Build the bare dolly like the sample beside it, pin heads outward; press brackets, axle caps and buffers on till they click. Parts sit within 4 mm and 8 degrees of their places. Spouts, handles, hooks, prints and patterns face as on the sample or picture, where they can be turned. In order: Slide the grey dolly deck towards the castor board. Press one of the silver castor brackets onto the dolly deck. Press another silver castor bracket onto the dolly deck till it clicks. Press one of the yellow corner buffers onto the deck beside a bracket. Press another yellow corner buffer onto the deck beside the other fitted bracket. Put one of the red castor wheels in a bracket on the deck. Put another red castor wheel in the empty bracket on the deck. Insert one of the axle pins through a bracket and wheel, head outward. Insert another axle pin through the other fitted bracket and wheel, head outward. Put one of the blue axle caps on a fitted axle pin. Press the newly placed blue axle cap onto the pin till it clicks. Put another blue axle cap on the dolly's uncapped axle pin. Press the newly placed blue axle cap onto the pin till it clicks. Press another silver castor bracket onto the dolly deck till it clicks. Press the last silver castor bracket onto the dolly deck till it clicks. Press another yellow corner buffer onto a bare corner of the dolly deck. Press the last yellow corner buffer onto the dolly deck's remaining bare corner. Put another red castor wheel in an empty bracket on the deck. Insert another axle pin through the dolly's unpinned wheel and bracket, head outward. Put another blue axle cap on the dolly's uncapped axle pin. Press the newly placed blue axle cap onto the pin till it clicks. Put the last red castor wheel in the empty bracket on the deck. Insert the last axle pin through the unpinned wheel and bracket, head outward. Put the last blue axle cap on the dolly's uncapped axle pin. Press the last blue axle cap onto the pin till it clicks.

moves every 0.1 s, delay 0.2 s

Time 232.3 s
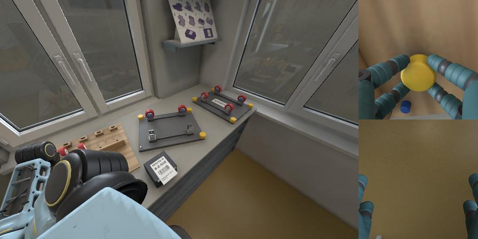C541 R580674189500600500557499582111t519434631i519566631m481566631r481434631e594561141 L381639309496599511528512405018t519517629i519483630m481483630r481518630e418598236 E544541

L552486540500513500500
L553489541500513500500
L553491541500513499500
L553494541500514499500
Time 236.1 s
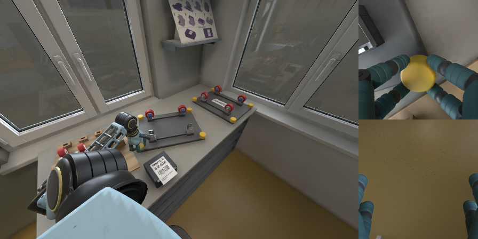C541 R580674188500600500557500582111t519434631i519566631m481566631r481434631e594561141 L442642351503599512481513403017t519516629i519483630m481483630r481517630e408602276 E544541

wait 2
L500499500t500491497i500516494m500516494r500484494
L500500500t500499500i500501500m500501500r500499500
Lt500502500i500498500m500498500r500502500
L500499500t500504500i500496500m500496500r500503500
L500494500500499500500t500508500i500491500m500491500r500508500
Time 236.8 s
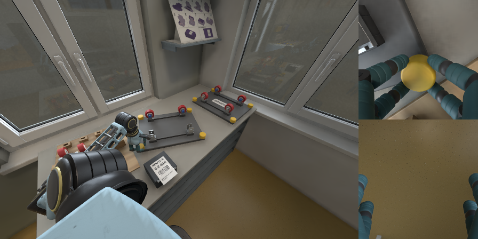C541 R580674189500600500557499582111t519434631i519566631m481566631r481434631e594561141 L442642351503599512481513403021t519518630i519481631m481481631r481519631e408602276 E544541

L498488500500498500500t499510501i500489500m500489500r500510500
L492480500500493500500i500492500m500492500r500510500
L484475499500487499500t499503501i500497500m500497500r500504500e492492501
L473474499500477499500e490489497
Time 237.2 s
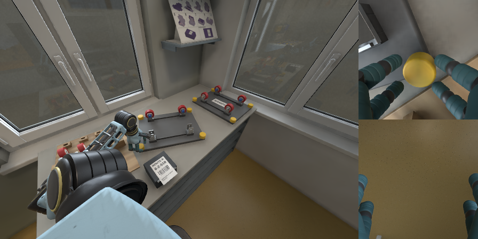C541 R580674188500600500557500582111t519434631i519566631m481566631r481434631e594561141 L441639351503599513482513402039t519527630i519472631m481472631r481527631e408602277 E544541

L462477499500468498500e488487493
L455481499501462498500e491489490
L452485499501459498500e495495489
L452487499502458498500e500501491
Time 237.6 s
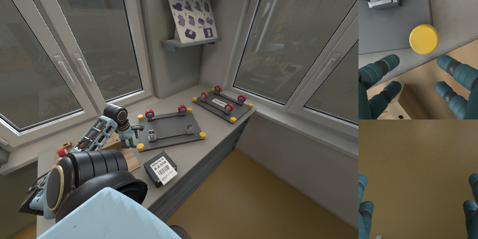C541 R580674188500600500557500582111t519434631i519566631m481566631r481434631e594561141 L429630351501599514518513403042t518529631i519471631m481471631r481530631e405598275 E544541

L451489499502458498500e499499491
L451491500503458498500e496495492
L450492499503457498500e497496494
L450493499504457498500
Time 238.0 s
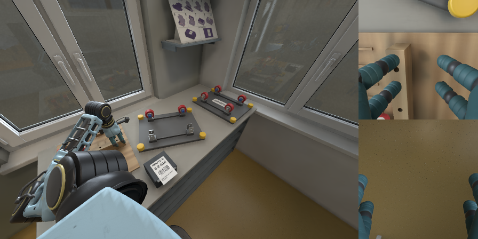C541 R580674189500600500557500582111t519434631i519566631m481566631r481434631e594561141 L414626351497599515559514421042t518529631i519471631m481471631r481530631e405598272 E544541

L450493499504457498500
L450495499504458497500
L450496500505458497500
L450497500506458497500
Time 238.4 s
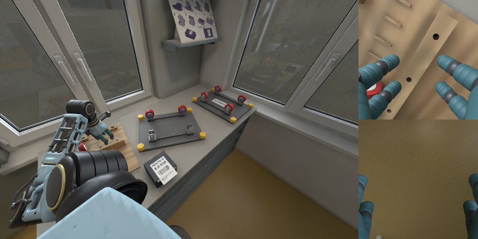C541 R580674189500600500557499582111t519434631i519566631m481566631r481434631e594561141 L394623350492598517594513468042t518529631i519471631m481471631r481530631e405598271 E544541

L451498500506458497500e501501508
L451500499506458497500
L452502499506459497500
L454504499506461498500
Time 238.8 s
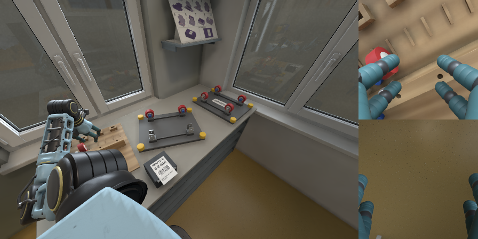C541 R580674188500600500557499582111t519434631i519566631m481566631r481434631e594561141 L376622350489598518598508520042t518529631i519471631m481471631r481530631e405599274 E544541

L459506500506464498500
L468507500505472499500
L478506500504481499500
hold
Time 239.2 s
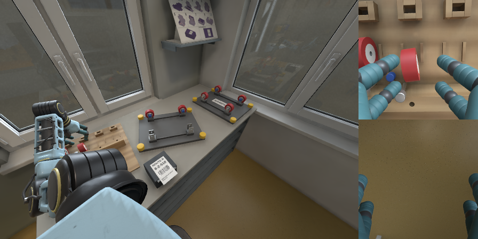C541 R580674188500600500557499582111t519434631i519566631m481566631r481434631e594561141 L363623350485597519582502557042t518529631i519471631m481471631r481529631e406598278 E544541

L496502500
hold
L500500500500500501500
hold
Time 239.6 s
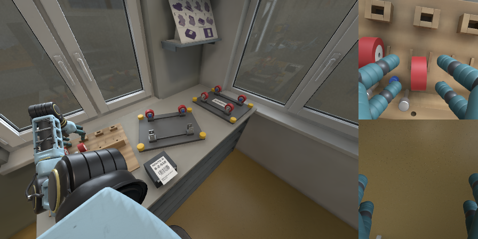C541 R580674188500600500557499582111t519434631i519566631m481566631r481434631e594561141 L358625350483597519575500566042t518529631i519471631m481471631r481529631e406599280 E544541

L500501500t500497500i500504500m500504500r500496500
L501506501t500495499i500507499m500507499r500493499
L501513501500501500500t500497500i500503500m500503500r500497500
L501522501t500494499i500508499m500508499r500492499
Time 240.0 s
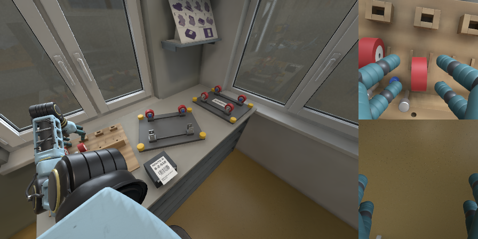C541 R580674188500600500557499582111t519434631i519566631m481566631r481434631e594561141 L358625350482596519575500567039t518527631i519473631m481473631r481528631e406599279 E544541

L500526500t500500501i500499501m500499501r500500501e504505495
L500523500
L500515500r500503501
L501507500
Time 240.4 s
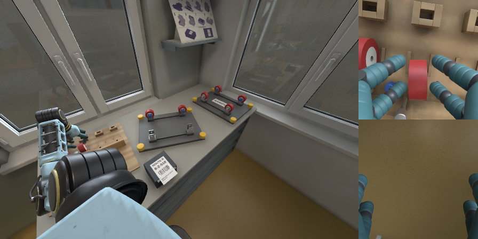C541 R580674188500600500557499582111t519434631i519566631m481566631r481434631e594561141 L358634351483597519575500566032t518524631i519476631m481476631r481524631e408601278 E544541

hold
hold
L500500499
hold
Lm500507500r500493500
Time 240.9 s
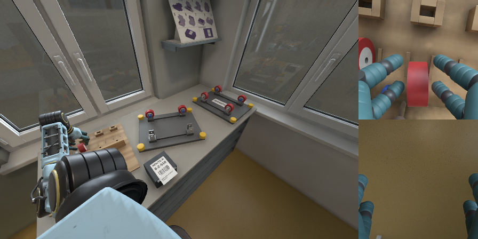C541 R580674188500600500557500582111t519434631i519566631m481566631r481434631e594561141 L359636351483597520575500566034t518525632i519475631m481475631r481525631e408601278 E544541

Lm500511497r500489497
Lm500511497r500489497
Lm500511497r500489497
Lm500511497r500489497
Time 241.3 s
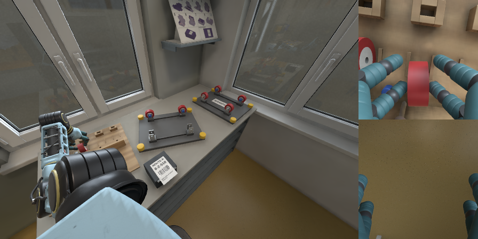C541 R580674188500600500557499582111t519434631i519566631m481566631r481434631e594561141 L358636350483597520575500566034t518525632i519475631m481481630r481519630e408601278 E544541

hold
Lm500510496r500490496
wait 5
L501498499
hold
hold
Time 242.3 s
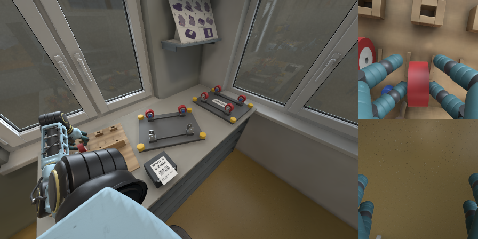C541 R580674188500600500557500582111t519434631i519566631m481566631r481434631e594561141 L358636350483597520575500566034t518525632i519475631m481482630r481518630e408601278 E544541

hold
L500494500
L500488500
L500479500
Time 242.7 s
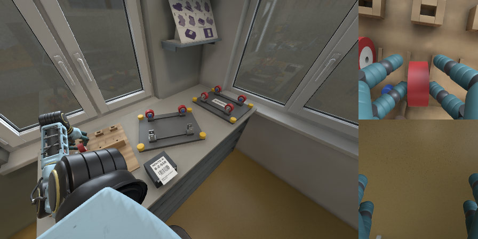C541 R580674188500600500557499582111t519434631i519566631m481566631r481434631e594561141 L359636350483596520575500566034t518525632i519475631m481482630r481518630e409602278 E544541

L500473500500498500500
L499474501499492499500
L497482502499485499500
L494497504499476499500
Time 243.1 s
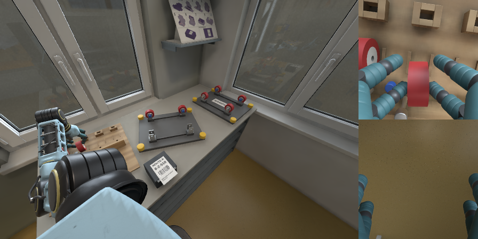C541 R580674188500600500557499582111t519434631i519566631m481566631r481434631e594561141 L358630350482596520575500566034t518525632i519475631m481482630r481518630e407600279 E544541

L492510505500470500500
L492518505500470501500
L494520505500474501500e504502510
L496517503500483501500
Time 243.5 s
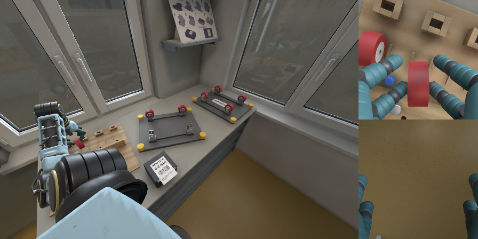C541 R580674188500600500557499582111t519434631i519566631m481566631r481434631e594561141 L356628352479597513552500586034t518525632i519475631m481482630r481518630e408599285 E544541

L498513501500490501500
L500508500
L500505499
hold
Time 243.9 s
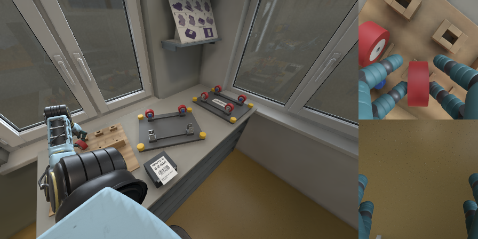C541 R580673188500600500557500582111t519434631i519566631m481566631r481434631e594561140 L354634353476597508534500594034t518525632i519475631m481482630r481518630e409599286 E544541

hold
hold
hold
L500501500m500505498r500495498
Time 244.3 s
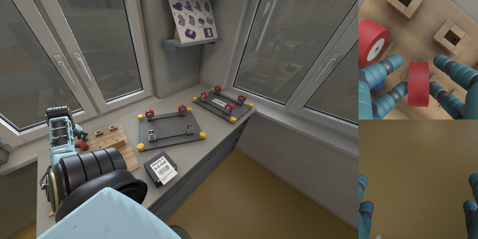C541 R580674188500600500557500582111t519434631i519566631m481566631r481434631e594561140 L354635353475597508533500595034t518525632i519475631m481482630r481519630e409600286 E544541

Lm500499500r500499500
Lt500502500i500498500m500498500r500502500
L500499499t500505500i500495500m500496500r500504500
L500495499t500510500i500489500m500487501r500513501
L500489499t500517500i500482500m500477501r500523501
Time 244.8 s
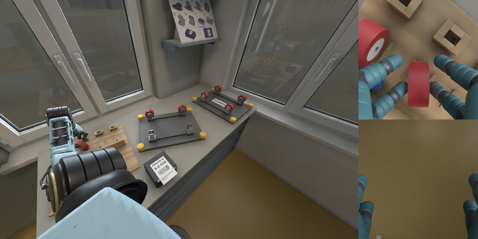C541 R580674188500600500557500582111t519434631i519566631m481566631r481434631e594561141 L354635353475597508533501595038t518527632i519473631m481480630r481521630e409600287 E544541

L501481500501503499500i500486500
L501475500501508499500
L502476500502517498500m500494500
L503481500503526497500r500502500
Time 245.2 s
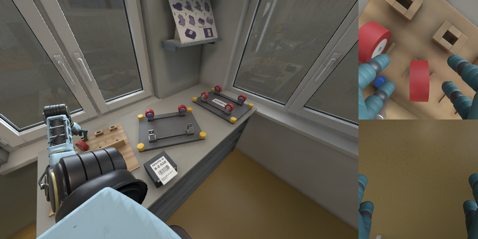C541 R580674188500600500557500582111t519434631i519566631m481566631r481434631e594561140 L354631353476597509534500594068t518542632i519458631m481461631r481540631e408599287 E544541

L503489500505534496500
L503495500506539497500
L504498500508541498500e495498485
L504499500509542500500
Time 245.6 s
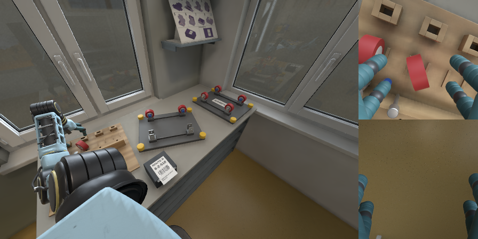C541 R580674188500600500557500582111t519434631i519566631m481566631r481434631e594561141 L356625353486597522568493573071t518544632i519457631m481457631r481543631e406597284 E544541

L504500500511542501500
L504501500512541503500
L504503500514540504500
L504503501515539506500
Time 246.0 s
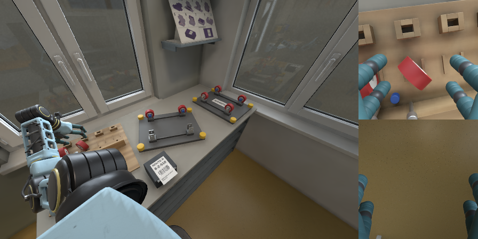C541 R580674189500600500557499582111t519434631i519566631m481566631r481434631e594561141 L357625354499594535593488536071t518544632i519457631m481457631r481544631e405597280 E544541

L503505500515537506500
L503505500515533507500
L503505500512525505500
L502503500509517504500
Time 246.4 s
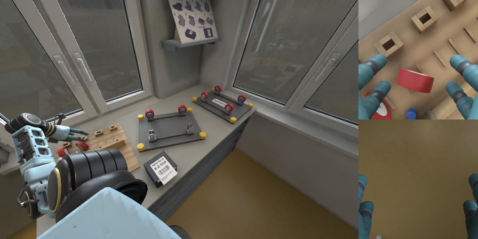C541 R580674189500600500557499582111t519434631i519566631m481566631r481434631e594561141 L359627354514586550598494482071t518544632i519457631m481457631r481544631e405598276 E544541

L501502500
L501501500502504501500
hold
hold
